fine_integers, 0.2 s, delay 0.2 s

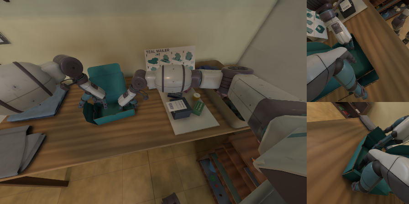R 678 -66 27, 16 -12 -98, 12 99 -10, 33, tips 21 23 153, 21 97 154, 8 54 93. L 705 128 116, 4 47 -88, 8 88 47, 75, tips 21 7 153, 21 -124 154, 8 -54 91. Base. Camera 214 -33 590, 60 -27 -75, -42 -91 0
67798,-6628,2715,1670,29641,-1629,3258,2139,2266,15345,2106,9701,15420,806,5429,9271,70492,12830,11572,1283,30289,7505,7542,2096,677,15340,2113,-12432,15434,848,-5378,9116,0,0,0

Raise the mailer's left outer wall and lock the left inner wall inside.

67735,-6934,706,1622,29742,-2388,3653,2145,2284,15345,2106,10445,15525,801,5435,9288,70723,12838,11342,1306,30329,7492,8536,2124,1413,15235,2115,-12902,15266,848,-5453,9267,-9,-10,-5
